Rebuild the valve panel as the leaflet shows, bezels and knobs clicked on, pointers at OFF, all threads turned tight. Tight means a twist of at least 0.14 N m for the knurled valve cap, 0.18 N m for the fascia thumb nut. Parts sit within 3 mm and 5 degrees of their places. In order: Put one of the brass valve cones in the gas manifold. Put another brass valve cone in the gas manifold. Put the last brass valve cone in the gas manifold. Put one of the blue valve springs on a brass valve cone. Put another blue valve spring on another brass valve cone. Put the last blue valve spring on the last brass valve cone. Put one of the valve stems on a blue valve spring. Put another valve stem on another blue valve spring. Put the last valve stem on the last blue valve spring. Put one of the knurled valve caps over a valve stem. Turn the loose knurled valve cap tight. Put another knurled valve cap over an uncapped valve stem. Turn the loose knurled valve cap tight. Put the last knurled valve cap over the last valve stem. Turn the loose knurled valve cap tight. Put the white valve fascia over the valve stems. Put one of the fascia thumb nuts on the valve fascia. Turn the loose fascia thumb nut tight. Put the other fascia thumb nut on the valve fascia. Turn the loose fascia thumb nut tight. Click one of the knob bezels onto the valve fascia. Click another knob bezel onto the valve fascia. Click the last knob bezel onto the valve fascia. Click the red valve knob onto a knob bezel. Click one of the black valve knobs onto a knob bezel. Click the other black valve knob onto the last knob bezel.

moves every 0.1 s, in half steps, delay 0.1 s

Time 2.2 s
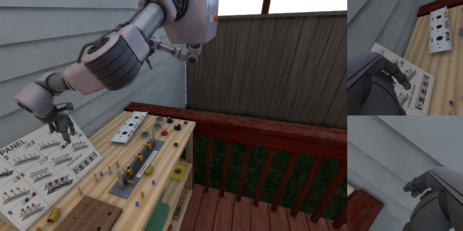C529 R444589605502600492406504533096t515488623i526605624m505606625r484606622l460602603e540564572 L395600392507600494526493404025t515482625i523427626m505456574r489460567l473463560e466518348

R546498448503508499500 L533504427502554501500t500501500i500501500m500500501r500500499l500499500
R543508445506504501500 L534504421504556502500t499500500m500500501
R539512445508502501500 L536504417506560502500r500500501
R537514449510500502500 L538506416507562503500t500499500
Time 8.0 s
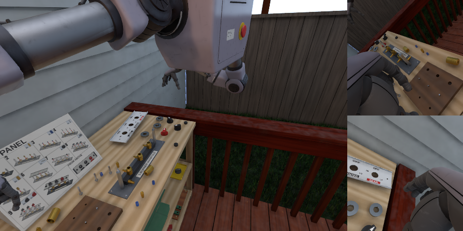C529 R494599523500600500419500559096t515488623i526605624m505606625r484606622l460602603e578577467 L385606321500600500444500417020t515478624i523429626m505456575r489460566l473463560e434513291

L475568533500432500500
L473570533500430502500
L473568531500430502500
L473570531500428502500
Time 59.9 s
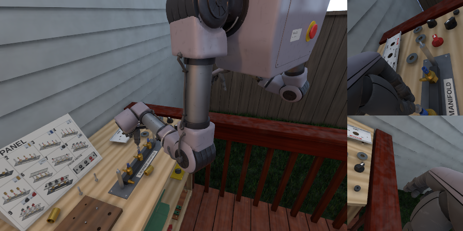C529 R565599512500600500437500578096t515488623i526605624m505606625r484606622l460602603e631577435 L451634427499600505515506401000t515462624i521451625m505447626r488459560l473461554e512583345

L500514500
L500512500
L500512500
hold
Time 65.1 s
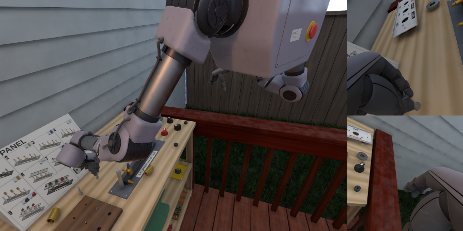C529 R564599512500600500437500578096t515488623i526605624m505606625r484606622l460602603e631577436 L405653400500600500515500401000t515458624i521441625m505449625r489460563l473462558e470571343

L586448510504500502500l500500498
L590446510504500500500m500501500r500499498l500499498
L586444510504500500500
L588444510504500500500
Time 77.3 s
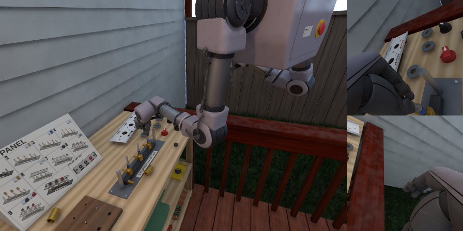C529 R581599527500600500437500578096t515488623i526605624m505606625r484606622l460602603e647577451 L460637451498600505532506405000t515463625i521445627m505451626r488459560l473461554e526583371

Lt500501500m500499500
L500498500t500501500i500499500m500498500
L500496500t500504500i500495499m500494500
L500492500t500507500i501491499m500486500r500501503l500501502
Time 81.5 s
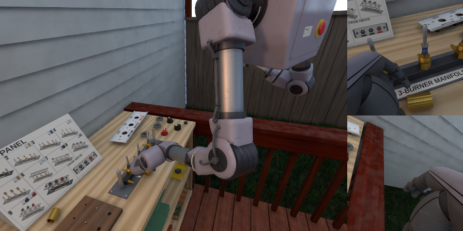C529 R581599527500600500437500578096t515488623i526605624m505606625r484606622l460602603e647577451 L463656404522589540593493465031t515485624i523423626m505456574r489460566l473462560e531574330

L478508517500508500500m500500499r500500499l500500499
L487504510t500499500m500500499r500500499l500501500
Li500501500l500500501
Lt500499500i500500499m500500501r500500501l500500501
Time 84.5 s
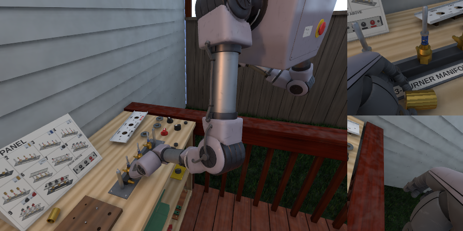C529 R581599527500600500437500578096t515488623i526605624m505606625r484606622l460602603e647577451 L461663406523589539592493462013t514473624i522433625m505456569r489460561l473463555e527576336

L500486500
Lm500500497r500499497l500499498
hold
Lm500500497l500499498
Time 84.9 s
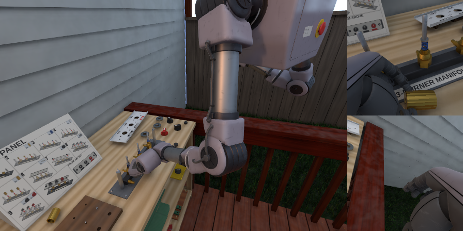C529 R581599527500600500437500578096t515488623i526605624m505606625r484606622l460602603e647577451 L461661406523589539592493462013t514473624i522433625m505456565r488459557l473462553e528576335

L500498500t502491498i499509498m500499498r500499499
L500494500t502493499i499507499l500499499
L500492500t502495499i499505499r500499500l500499500
L500490500t502497499i500504499m500500501r500500501l500499501
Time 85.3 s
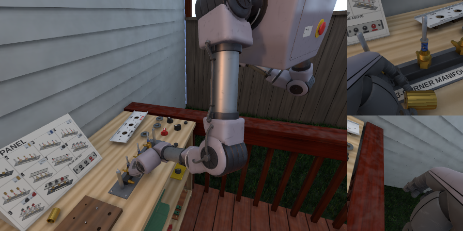C529 R581599527500600500437500578096t515488623i526605624m505606625r484606622l460602603e647577451 L461660406523589539592493462014t515473624i522433626m505455563r488458556l472461551e528576334

L500490500m500501503r500500502l500500502
L500490500t501497499i500503499m500501504r500501503l500501502
L500490500t501498500i500502499r500501503l500501502
L500488500m500500503r500501503l500501502
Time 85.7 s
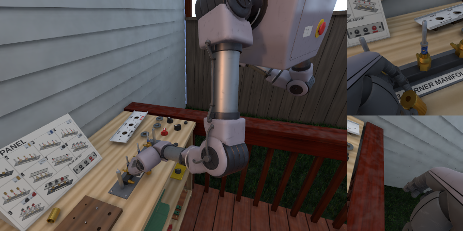C529 R581599527500600500437500578096t515488623i526605624m505606625r484606622l460602603e647577451 L461658407523589539592493462014t515474624i522433625m505456567r488459560l473461554e528575333

L500490500l500500502
L500490498t500498500i500502500m500500502r500500502l500500502
L500490500
L498488500m500500501
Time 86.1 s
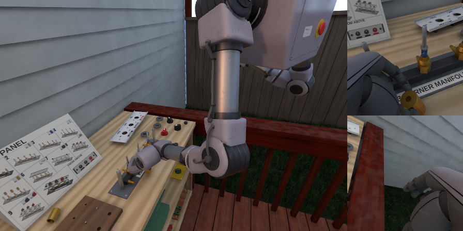C529 R581599527500600500437500578096t515488623i526605624m505606625r484606622l460602603e647577451 L461656406523589539592493462015t515474625i522432625m505456570r489459562l473461556e528574332

L498490500m500500501
hold
hold
Li500501500m500500501r500501501l500501501
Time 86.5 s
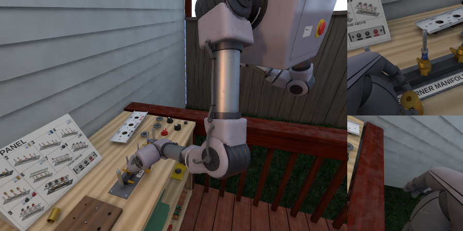C529 R581599527500600500437500578096t515488623i526605624m505606625r484606622l460602603e647577451 L460655406523589539592493462015t515474625i522433626m505456570r489459562l473461556e528574331

L500498500
L500494500t501496499i500503499
L500472500t500492498i499508498m500500499r500500499l500500499
L500444500498496500500t501489497i499511497m500500497r500500497l500500498
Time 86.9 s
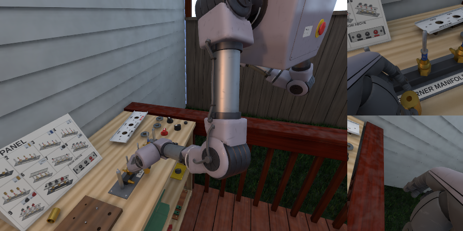C529 R581599527500600500437500578096t515488623i526605624m505606625r484606622l460602603e647577451 L460653407523589539592493462013t515473624i522433625m505456571r489460563l473462557e528573330

L502416502494478503500i499511497l500500498
L501400510491460505500t502489498i499512497m500500497r500500497l500500498
L492400531489448507500m500500497r500499497l500500498
L478408553489444507500i499511497m500500497l500499498
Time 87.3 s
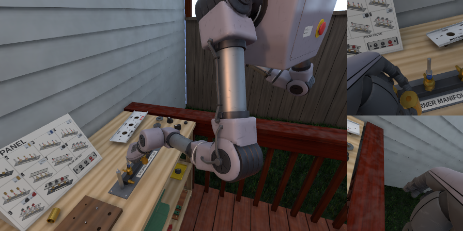C529 R581599527500600500437500578096t515488623i526605624m505606625r484606622l460602603e647577451 L460634408511592537599494485013t514473624i522434625m505456567r489460559l473462554e535573330

L466420574489446505500m500500497r500499498l500499498
L463434583486448504500
L470466572486452502500m500499498r500499498l500499498
L482492552488460499500
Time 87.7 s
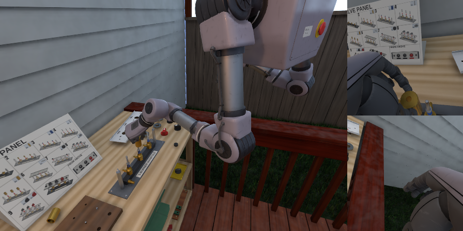C529 R581599527500600500437500578096t515488623i526605624m505606625r484606622l460602603e647577451 L452621423496595531598497522013t514473625i522434625m505456564r488458557l473461552e540582359

L493504527494476499500
L497502510498492500500
hold
hold
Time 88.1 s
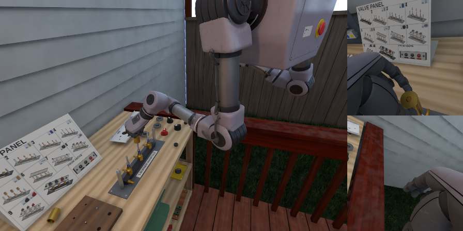C529 R581599527500600500437500578096t515488623i526605624m505606625r484606622l460602603e647577451 L451622426493596527595498532013t514473625i522434625m505455563r488458556l472461551e540583367

L498516502504500500500
L498534502508500499500
L498550500
L500552500
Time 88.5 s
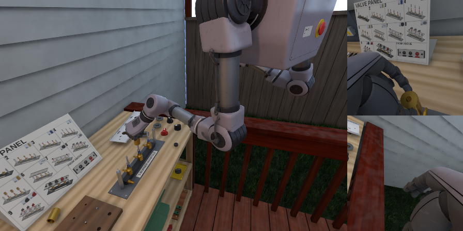C529 R581599527500600500437500578096t515488623i526605624m505606625r484606622l460602603e647577451 L451628426494595531595496532013t514473625i522434625m505455563r488458556l472461551e539583365

L500544500
L500534500
L500528500
L500528500
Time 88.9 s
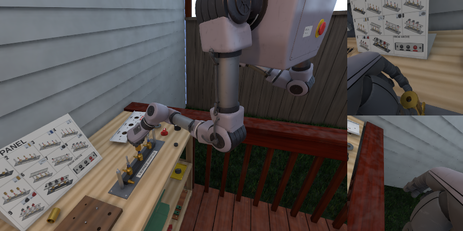C529 R581599527500600500437500578096t515488623i526605624m505606625r484606622l460602603e647577451 L451635426494595531595496532013t514473625i522434625m505455563r488458556l472461551e539583365

L500528500
L500530500
L500520500
Lt503488497r500499500l500499500
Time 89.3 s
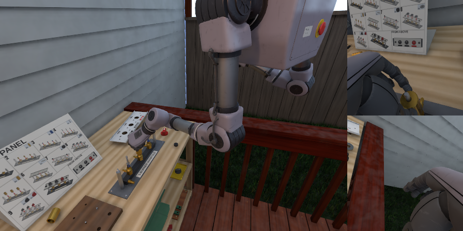C529 R581599527500600500437500578096t515488623i526605624m505606625r484606622l460602603e647577451 L451642426494595531595496532013t514473625i522434625m505455563r488458556l472461551e538583365

hold
hold
L500502500
L500506500
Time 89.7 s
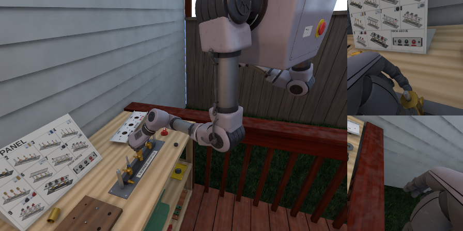C529 R581599527500600500437500578096t515488623i526605624m505606625r484606622l460602603e647577451 L451642426494595531595496532013t515473625i522434625m505455563r488457556l472460551e538583365

L500508500
L498510500
L498512500
L500512500
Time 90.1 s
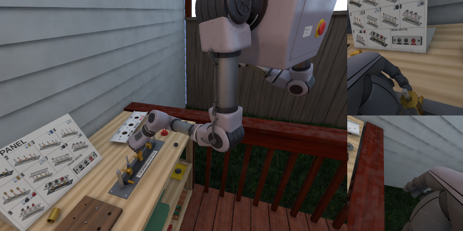C529 R581599527500600500437500578096t515488623i526605624m505606625r484606622l460602603e647577451 L451644426494595531595496532013t515473625i522434625m505455563r488457556l472460551e537583365

L500508500
hold
L500500500
hold
L500500500
hold
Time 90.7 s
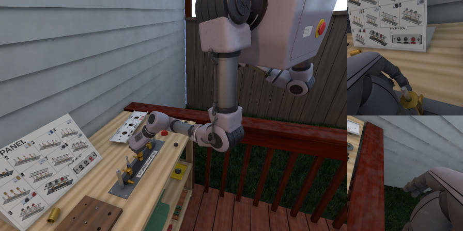C529 R581599527500600500437500578096t515488623i526605624m505606625r484606622l460602603e647577451 L451645426494595531595496532013t515473625i522434625m505455563r488457556l472460551e537583365

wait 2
L498500500498516500500
L496500500492538501500
L492498503486570502500
L491498505480598502500
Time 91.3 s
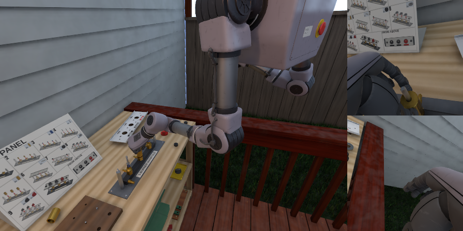C529 R581599527500600500437500578096t515488623i526605624m505606625r484606622l460602603e647577451 L451645426501596526600497507013t516473625i522434625m505455563r488457556l472460551e535583361

L491498507477612507500
L493498509477616513500
L497498508482614516500
L499498508486618518500
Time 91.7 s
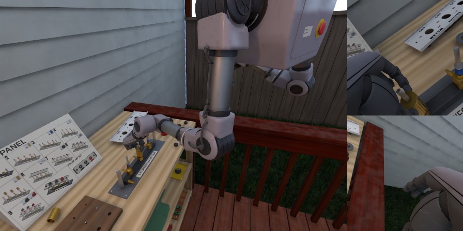C529 R581599527500600500437500578096t515488623i526605624m505606625r484606622l460602603e647577451 L450645427506600507575499434014t516474625i522435625m505455563r488457556l472460551e524582354

L499498508492618515500
L501500506497618510500
L501500506500616504500
L501500506500616500500
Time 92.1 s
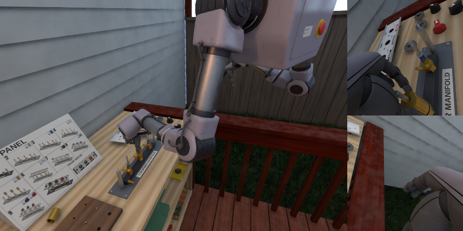C529 R581599527500600500437500578096t515488623i526605624m505606625r484606622l460602603e647577451 L450645428500600500503500400014t516474625i522435625m505455563r488457556l472460551e508579351

L501500506500616500500
L503498506500618498500t500487497i499509498
L504500504500616498500
L504500504500614498500
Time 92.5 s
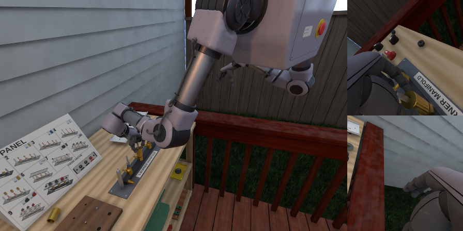C529 R581599527500600500437500578096t515488623i526605624m505606625r484606622l460602603e647577451 L450645428499600500429499429014t516473625i522434625m505455563r488457556l472460551e493575367

L504500504500614498500
L504500504498616498500
L506500501498618500500
L506498501496610500500
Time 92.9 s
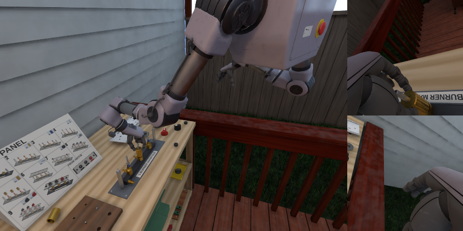C529 R581599527500600500437500578096t515488623i526605624m505606625r484606622l460602603e647577451 L451645428500600502400500502013t516473625i522434626m505455563r488457556l472460551e489571391

L506498501496570500500
hold
L504500500498506500500
hold
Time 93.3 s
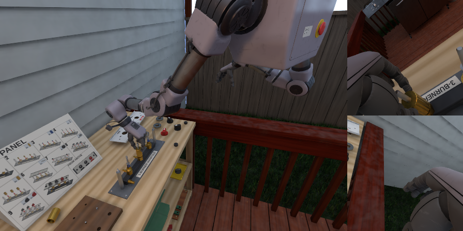C529 R581599527500600500437500578096t515488623i526605624m505606625r484606622l460602603e647577451 L451644428500600501406500533013t516473625i522434626m505455563r488457556l472460551e491569398

hold
L502500502498498500500t500491498i500507498
Lt500497499i500502499
L502500502498496500500t500501500i500499500
L502500502500494500500
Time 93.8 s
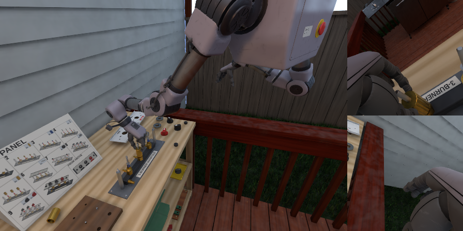C529 R581599527500600500437500578096t515488623i526605624m505606625r484606622l460602603e647577451 L451644428500600501405500532015t516474625i522433625m505455563r488457556l472460551e491569399

L502500500500484500500i500499500
L500502500500466500500t500501500i500499500
L498502498500432500500t500503500i500497500
L496502498500398500500t500505499i500496500m500501503r500501503l500501502
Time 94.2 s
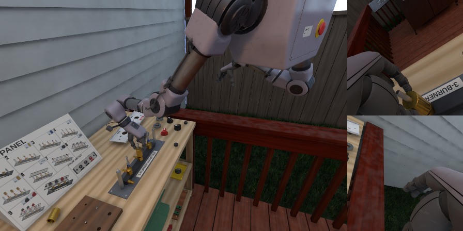C529 R581599527500600500437500578096t515488623i526605624m505606625r484606622l460602603e647577451 L452645429500600501401500516017t515476625i522432626m505455563r488457556l472460551e490570393

L496502496500380500500t500503500m500501507r500502506l500501504
L496500498500378498500m500501507r500503507l500501504
L498500500502378498500m500500506r500502506l500501505
L496500498502378500500t500499500m500500504r500501504l500501504
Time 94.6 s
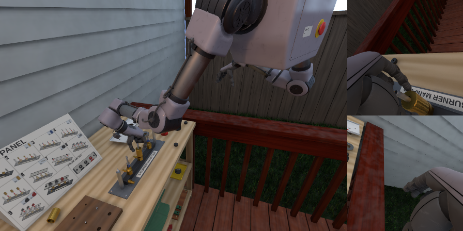C529 R581599527500600500437500578096t515488623i526605624m505606625r484606622l460602603e647577451 L451645428499600499420499440022t515480625i523428626m505457570r489460562l473461555e493575369

L498502496502376500500m500500503l500501503
L500502496502378500500l500501502
L500500496502376502500r500500501
L500500496502376502500
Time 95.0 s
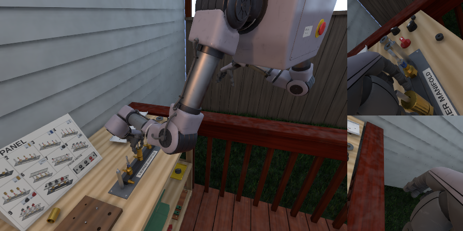C529 R581599527500600500437500578096t515488623i526605624m505606625r484606622l460602603e647577451 L450645428501600499493499400021t515479625i523428626m505457574r489460565l473462559e507579352

L500500496502376502500
L500500498500380504500
L502498498500380504500
L504500500500380502500
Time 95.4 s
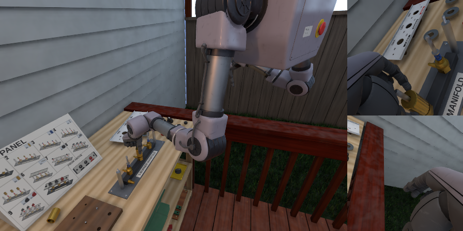C529 R581599527500600500437500578096t515488623i526605624m505606625r484606622l460602603e647577451 L450645427501600500572499430021t515479625i523428626m505457574r489460566l473463559e527583358

L504500498498380502500
L504500500498378502500
L504498502498378502500
L504498502496378502500
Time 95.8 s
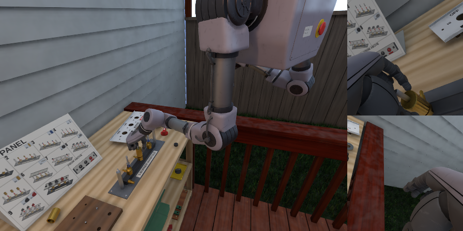C529 R581599527500600500437500578096t515488623i526605624m505606625r484606622l460602603e647577451 L451645426501600502600499508021t515479625i523428626m505457574r489460566l473463559e534583374

L502498502496378500500
L502498502498378500500
L502498504498378500500
L504496504496380498500
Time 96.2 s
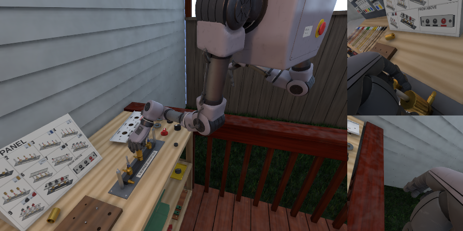C529 R581599527500600500437500578096t515488623i526605624m505606625r484606622l460602603e647577451 L451645427500600502560498580021t515479625i523428626m505457574r489460566l473463559e523580393

L502496504498378498500
L500496502498388498500
L500496502498424498500
hold
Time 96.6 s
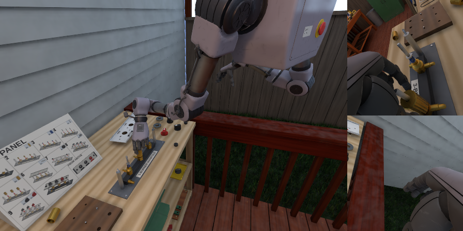C529 R581599527500600500437500578096t515488623i526605624m505606625r484606622l460602603e647577451 L452645427499600502491498600021t515479625i523428626m505457574r489460566l473463559e510575402

L504500500498494498500
hold
hold
hold
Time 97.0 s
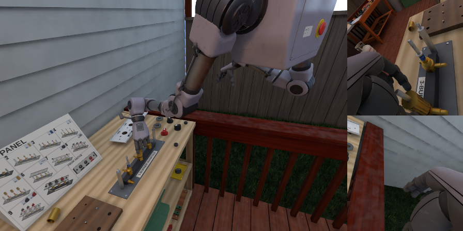C529 R581599527500600500437500578096t515488623i526605624m505606625r484606622l460602603e647577451 L452645427499600500477500597021t515479625i523428626m505457574r489460566l473463559e507573404

hold
Lt500496500i500504500
L498500500500502500500t500494500i500505500
L498500500500504500500i500505500
L500500500500504500500i500505500
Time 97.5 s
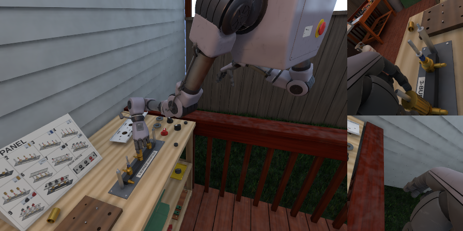C529 R581599527500600500437500578096t515488623i526605624m505606625r484606622l460602603e647577451 L452645427500600500478500598016t515475625i522432626m505457574r489460566l473463559e507573404

L502500498500506500500t500498499i500502499
L500500498500510500500t500493498i499505498m500500499r500500499l500500499
L500500500500522500500t500488497i499509497m500500497r500500497l500500497
L500500498500538500500t501487497i499510497
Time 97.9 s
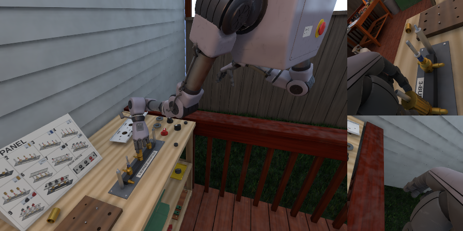C529 R581599527500600500437500578096t515488623i526605624m505606625r484606622l460602603e647577451 L452645427500600500484500599014t515474624i522434625m505457573r489460565l473463559e508574403

L500502496500570500500m500500497r500500497l500500497
L500502496502600500500m500500497r500500497
L498500496500616500500m500500497r500500497l500500498
L498500496500622500500m500500497r500500497l500500498
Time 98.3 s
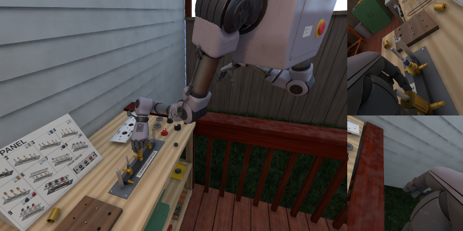C529 R581599527500600500437500578096t515488623i526605624m505606625r484606622l460602603e647577451 L452645427501600501537499593013t515473624i522434625m505457569r489460561l473463555e521580394

L498500496500622502500
L496500498502620502500m500500497r500499497l500499498
L496502498502622502500
L496500500502620502500
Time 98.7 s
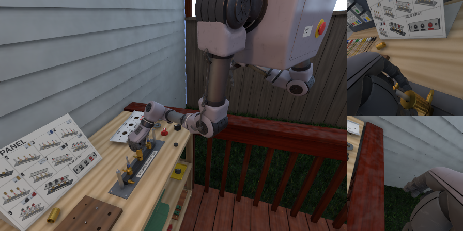C529 R581599527500600500437500578096t515488623i526605624m505606625r484606622l460602603e647577451 L451645427501600500594499534013t515473624i522434625m505457565r488460558l473462553e533583377

L496500500502622502500m500499498r500499499l500499499
L496500502502622500500
L496500502504622500500
L496500504504620500500i499510497m500499499r500498499l500499499
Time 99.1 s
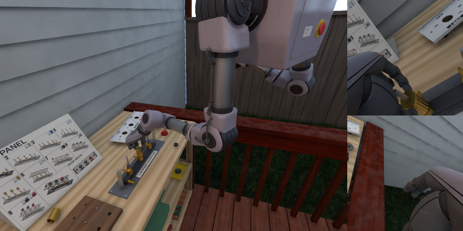C529 R581599527500600500437500578096t515488623i526605624m505606625r484606622l460602603e647577451 L450645427501600499592499461013t515473624i522434625m505456563r488459556l473461552e532583364

L496500504504620500500
L499500506502620498500
L501500506502620498500
L501500506502622498500
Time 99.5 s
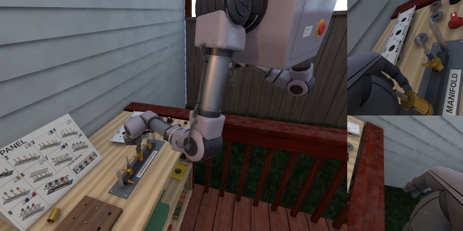C529 R581599527500600500437500578096t515488623i526605624m505606625r484606622l460602603e647577451 L450645427499600499521499402014t515473624i522434625m505455562r488457555l472460551e510579352

L503500506502620496500
L503498506502622496500
L504498504502622496500
L504500504502622496500
